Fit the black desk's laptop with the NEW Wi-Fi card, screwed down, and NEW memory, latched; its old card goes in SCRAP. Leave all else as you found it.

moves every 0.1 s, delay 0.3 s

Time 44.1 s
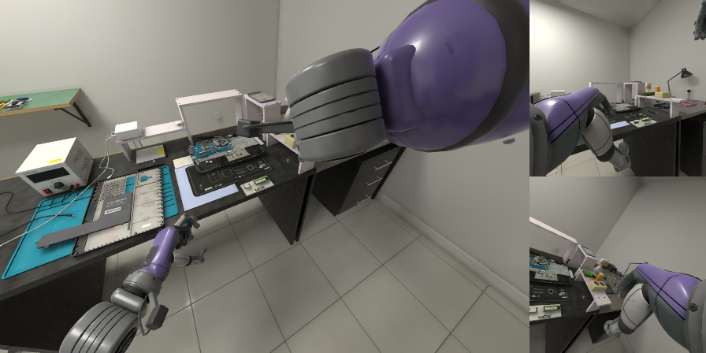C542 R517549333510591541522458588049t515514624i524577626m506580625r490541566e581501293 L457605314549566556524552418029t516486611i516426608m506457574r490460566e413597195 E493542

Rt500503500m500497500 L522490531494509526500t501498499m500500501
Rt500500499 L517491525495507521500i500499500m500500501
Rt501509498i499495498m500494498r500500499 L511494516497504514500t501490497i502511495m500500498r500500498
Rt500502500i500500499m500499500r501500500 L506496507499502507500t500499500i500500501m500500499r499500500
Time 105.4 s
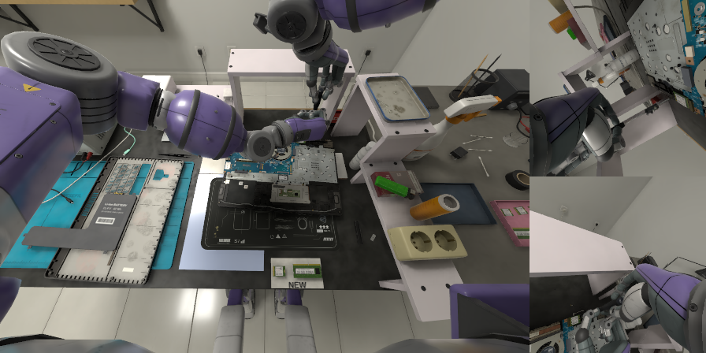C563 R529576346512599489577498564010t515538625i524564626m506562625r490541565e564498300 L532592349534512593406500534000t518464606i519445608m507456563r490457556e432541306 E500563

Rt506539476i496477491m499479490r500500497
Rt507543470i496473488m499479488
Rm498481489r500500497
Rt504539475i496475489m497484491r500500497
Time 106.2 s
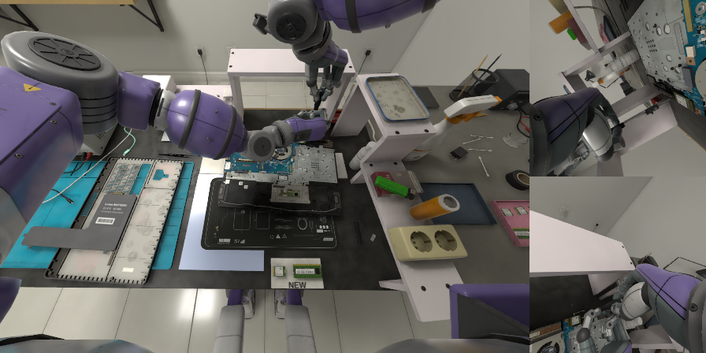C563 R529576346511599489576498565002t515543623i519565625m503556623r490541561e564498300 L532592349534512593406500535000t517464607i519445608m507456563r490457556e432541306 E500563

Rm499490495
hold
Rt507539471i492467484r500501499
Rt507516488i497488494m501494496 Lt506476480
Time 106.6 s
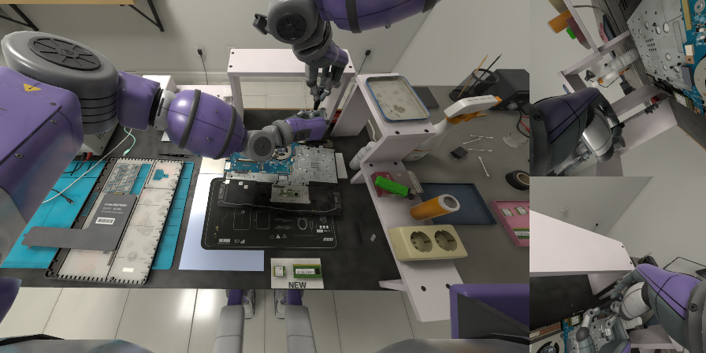C563 R529576346511599489577498564000t518545622i526564626m505549620r490541558e564498300 L532592349534512593406500534000t517463607i519445608m507455563r490457555e432541306 E500563

Rt505504498i499497499m501497498
Rt501466519i503517508m501514509r500499505 Lt507474479i507529475
Rt500469518i503511507m501510509r500498510
Rt500463517i502512506m501515508r500499506
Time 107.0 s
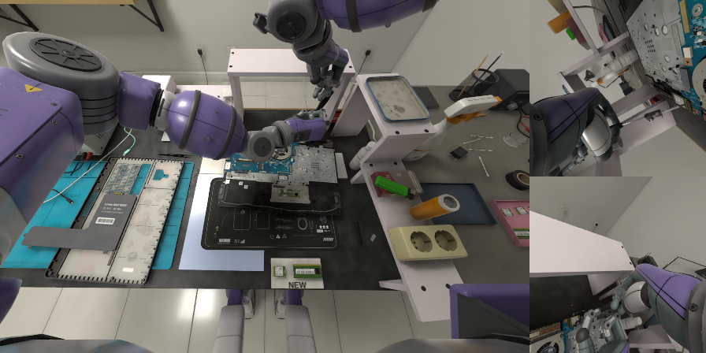C563 R529576346512599489577498564000t514574605i521543617m505541616r490542556e564498300 L532592349534513593406499534000t515462605i519445608m507455563r490456555e432541306 E500563

Rt499460516i502513503m500521506r500499505 L500499501
R500500500t498460515i502514501m500522505 L500498501
R500496500500501500500t497458516m501522506 L500497501
R500491500500502500500t496458517i503516503 L500497500
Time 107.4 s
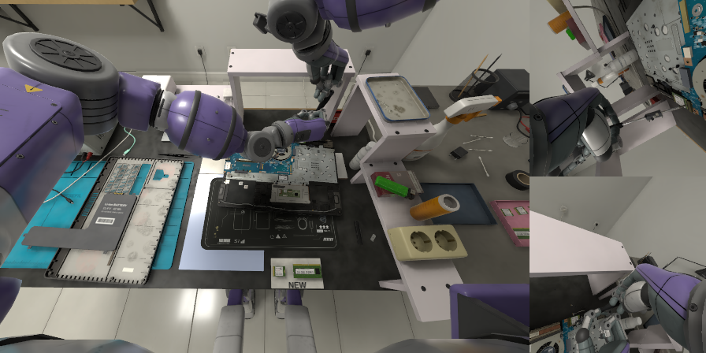C563 R529576346512599489577498564000t517571609i524551624m505543620r490541564e564498300 L532592349534512593406499534000t515462605i519445608m507455563r490456555e432541306 E500563

R501485500500503500500t497468511m501512503 L500496500
R501480499500504500500t499489502i500503501m501506502 L500496500
R500478499499505500500i499500500m500502501 Lt509474480
R500478500496507498500t501499500m500499500
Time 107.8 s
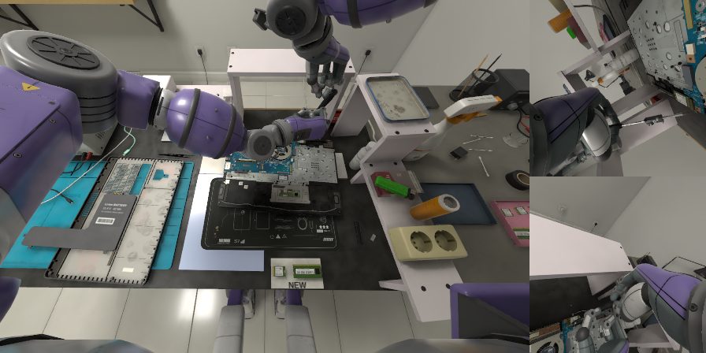C563 R529575346512599488577498563000t515548619i525560624m505559624r490540566e564497300 L532592349534512593406499534000t513461605i519445608m507455563r490456555e432540306 E500563

R500480500490511494500i499500500
R499483499485514491500i499500500
R498488499486513491500 L500500500
R499492499489510492500t501501500
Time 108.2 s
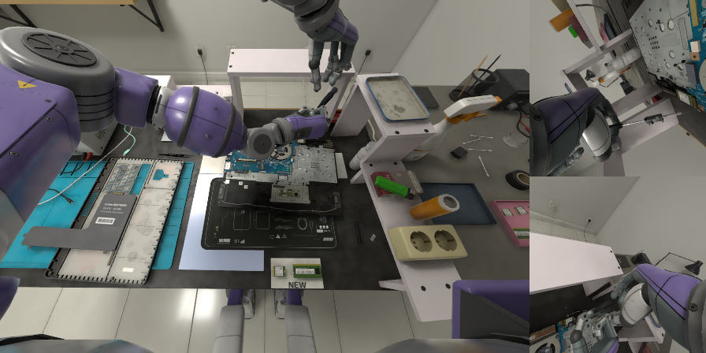C563 R529565346511598485582499557024t513528625i525566625m506567626r490540566e563494299 L532590349534512593406500534000t513461605i519445608m507455563r490456555e432540306 E500563

R500496499493506496500
hold
hold
Lt510474480
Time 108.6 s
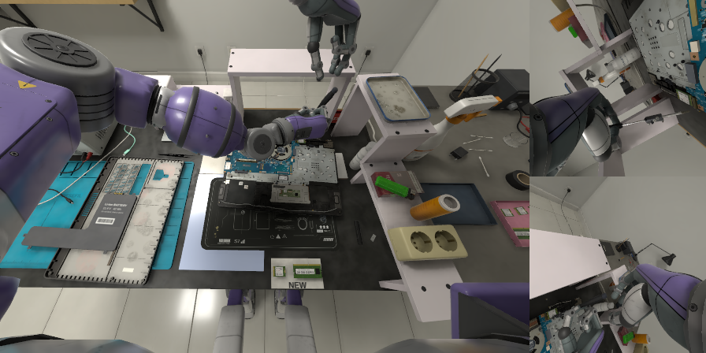C563 R529559344518591464591498541023t514528625i524566625m506566625r490540566e551496302 L532590349534512593406500534000t513461605i519445609m507455563r490456555e432540306 E500563

hold
hold
R505503501503503503500
R511507503506507508500
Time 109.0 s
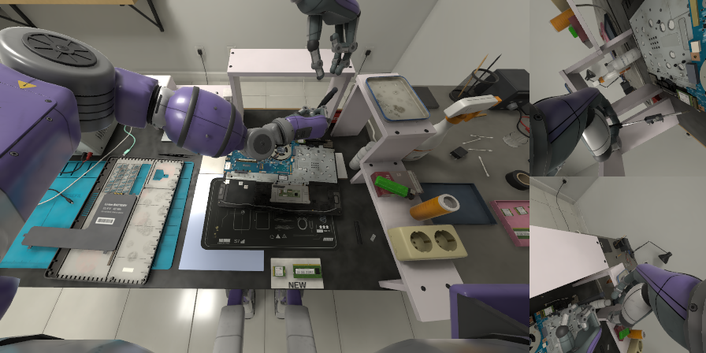C563 R529558344518590461592498539022t515528625i524566625m506566625r490540566e550497302 L532590349534512593406500534000t513461605i519445609m507455563r490456555e432540306 E500563

R520512505509511513500e534499494
R527516506512514517500
R524516505512514516500
R517517503510512514500
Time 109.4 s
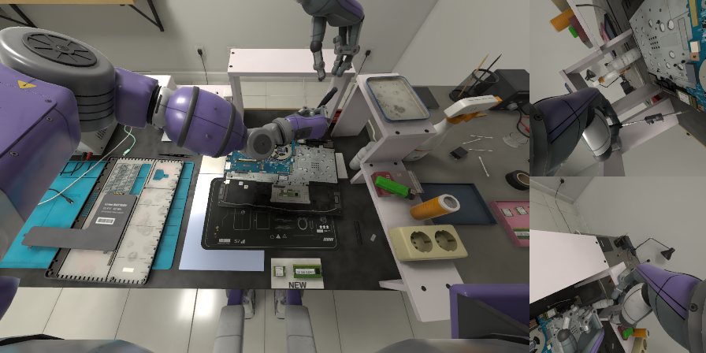C563 R531560345512593464594501534022t515528625i524566625m506566625r490540566e554497302 L532590349534512593406500534000t513461605i519445609m507455563r490456555e432540306 E500563

R506517502505507508500
R497516501502502503500
R492514500501500500500
R491511499500500498500 Lt511474480i508529474
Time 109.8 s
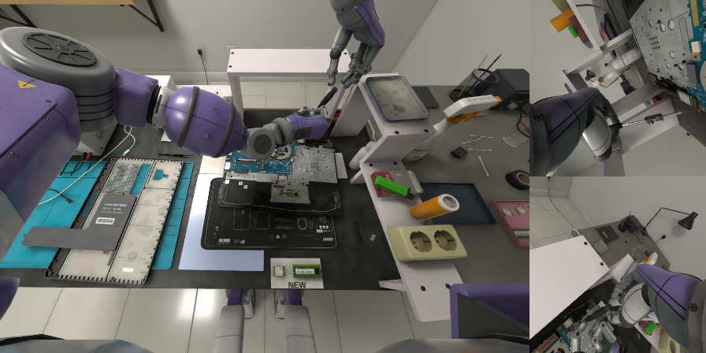C563 R540567348484597481597519517022t515528625i524566625m506565625r490540566e572499298 L532590349534512593406500534000t513461605i519445609m507455563r490456555e432540306 E500563

R491507498500500496500
R490502498501500495500
R489499499501500494500
R489499499501500493500
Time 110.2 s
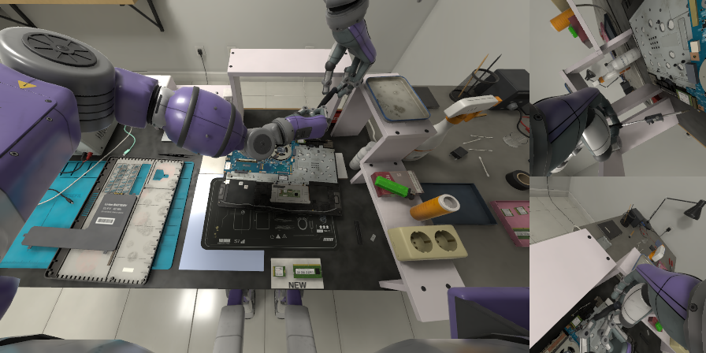C563 R537573348482597483597521516022t515528625i524566625m506565625r490540566e572502299 L532590349534512593406500534000t514461605i519445609m507455563r490456555e432540306 E500563

R491499498501500493500e481495504
R491499499501500493500t500500499i499499500
R491499499501500494500
R491500499501500494500
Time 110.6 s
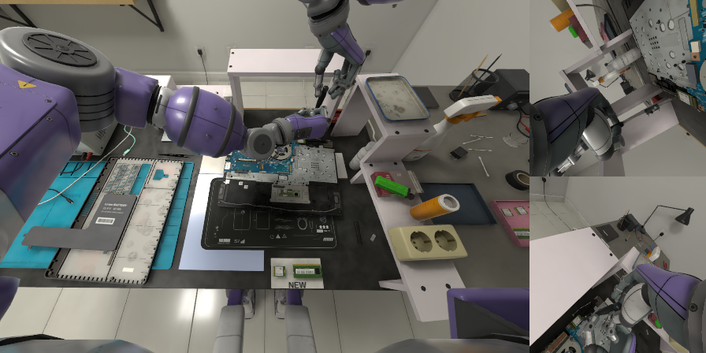C563 R533574347491598484598512516023t515528625i524566625m506565625r490540566e565501301 L532590349534512593406500534000t518462606i519445608m507455563r490456555e432540306 E500563

R494500499500500495500
R496500499500500496500
R498500500
hold
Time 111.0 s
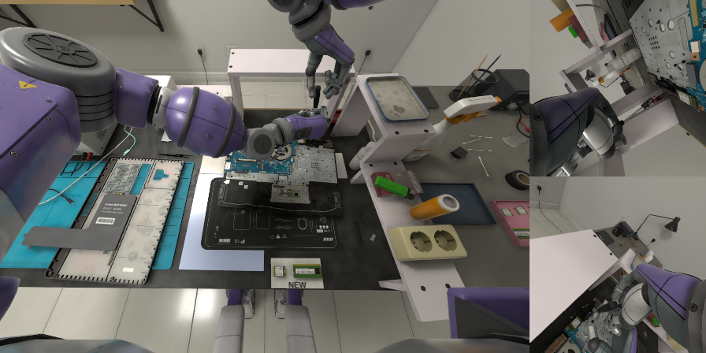C563 R530574347500599486599502516022t515528624i524565625m506566625r490540566e558500303 L532590349534512593406500534000t521461606i519445608m507455563r490456555e432540306 E500563

R501499500
R503496500
R504491500500500501500
R504487500
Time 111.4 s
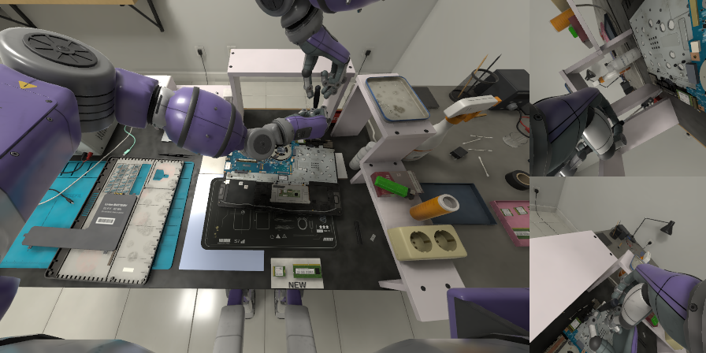C563 R529574347504599486599498516022t515528624i523565625m506565625r490540566e555501303 L532590349534512593406500534000t521461606i519445608m507455563r490456555e432540306 E500563

R504482500499499501500 Lt503474480
R502478499496497499500
R498478498489491496500
R495482497483485493500
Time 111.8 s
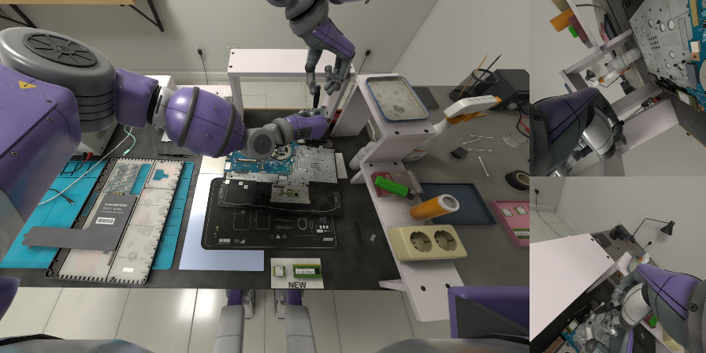C563 R530570347503599486599499516022t515528624i523565625m506565625r490540566e557499302 L532590349534512593406500534000t521461606i519445608m507455563r490456555e432540306 E500563

R495487497482485493500
R496492498486489495500
R498496499493494497500
hold
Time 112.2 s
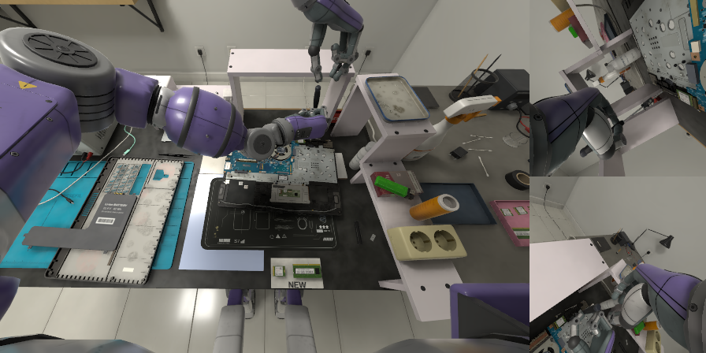C563 R530561345511595472596498529022t515528624i523565625m506566625r490540566e554496302 L532590349534512593406500534000t520461606i519445608m507455563r490456555e432540306 E500563

R500500499500500500500
Li508529473
R500500500
hold
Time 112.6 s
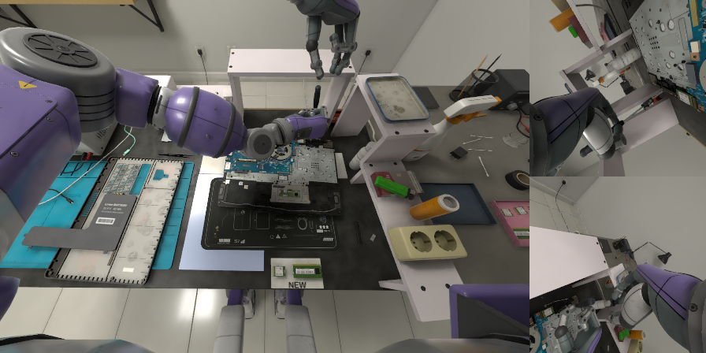C563 R529559344519590462592497539022t515528624i523565625m506565625r490540566e550497302 L532590349534512593406500534000t520461606i519445608m507455563r490456555e432540306 E500563

hold
L500499500501500501500
L499499499503500501500
L499499499505500501500
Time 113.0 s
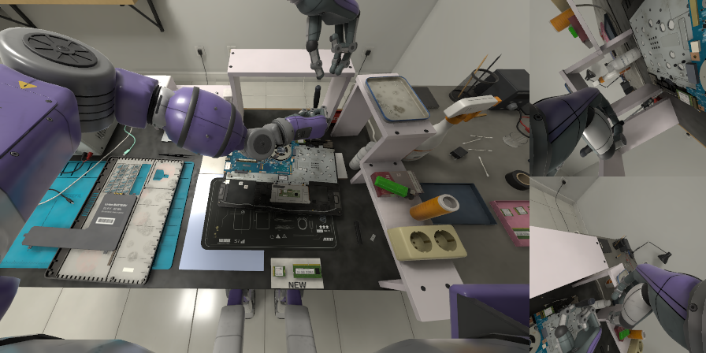C563 R529559344519590462592497539022t515528624i523565625m506565625r490540566e550497302 L532590349534512593406500534000t520461606i519445608m507455563r490456555e432540306 E500563

L498499499506500502500
L498498498507500503500
L498498498507500502500t502474481
L499501499505500502500e503499501
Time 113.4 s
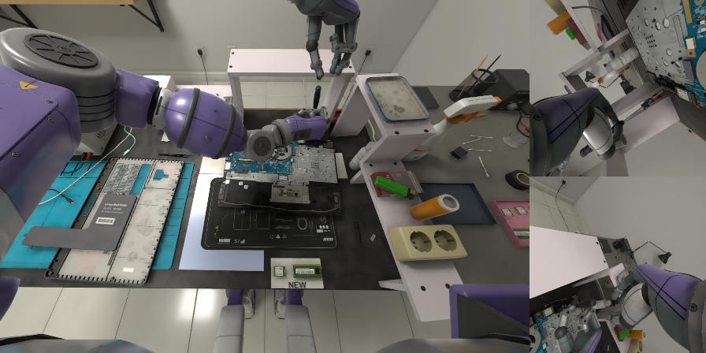C563 R529559344519590462592497539022t515528624i523565625m506565625r490540566e550497302 L532590349534508594406496534000t520461606i519445608m507455563r490456555e432540306 E500563

L499503500503499501500
L499502500
L499502500
hold
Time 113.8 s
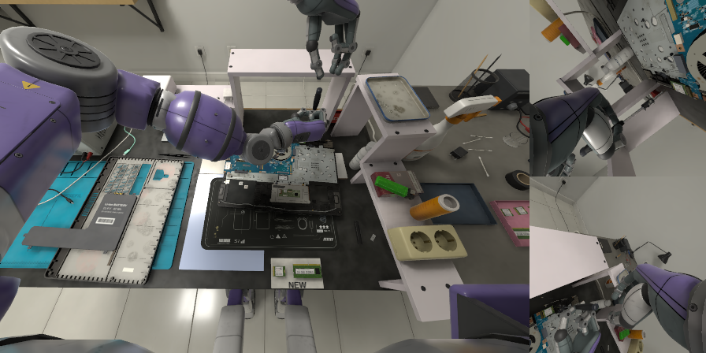C563 R529559344519590462592497539022t515528624i523565625m506565625r490540566e550497302 L531589348534501594406491534000t520461606i519445608m507455563r490456555e432540306 E500563

hold
hold
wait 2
L500500500499500501500
L501500501
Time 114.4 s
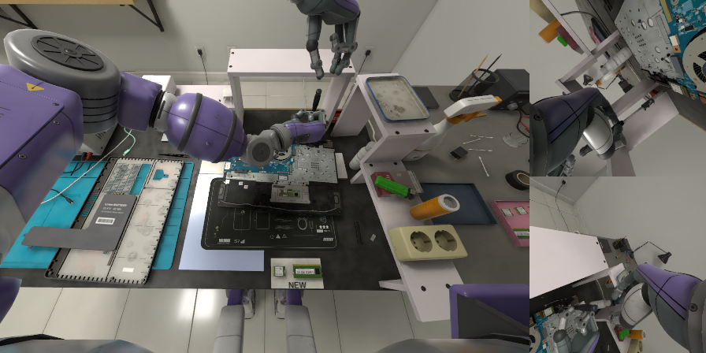C563 R529558344519590462592497539022t515528624i523565625m506565625r490540566e550497302 L531590348533500594406490533000t520461606i519445608m507455563r490456555e433540306 E500563

L501500501497500502500
L501500501496500502500
L501500501497500502500
L500501501497500501500
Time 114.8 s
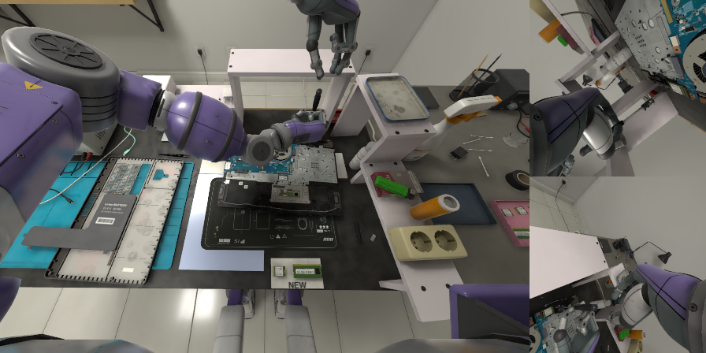C563 R529558344519590462592497539022t515528624i523565625m506565625r490540566e550497302 L531590348533501594406490533000t520461606i519445608m507455563r490456555e433540306 E500563

L500501501
L500501501
hold
hold
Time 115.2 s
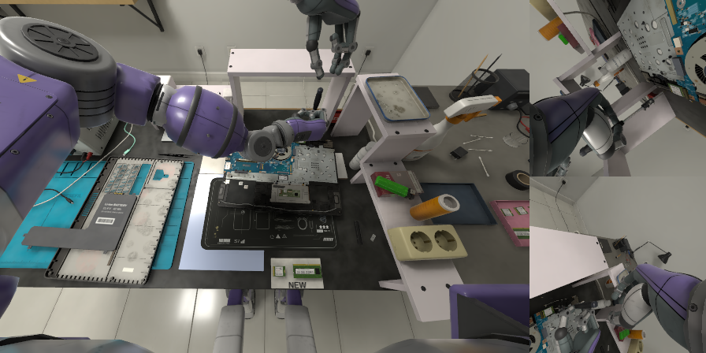C563 R529558344519590462592497539022t515528624i523565625m506565625r490540566e550497302 L531591349533507594406489534000t520461606i519445608m507455563r490456555e433538307 E500563

Lt501475481i508529472
hold
hold
hold
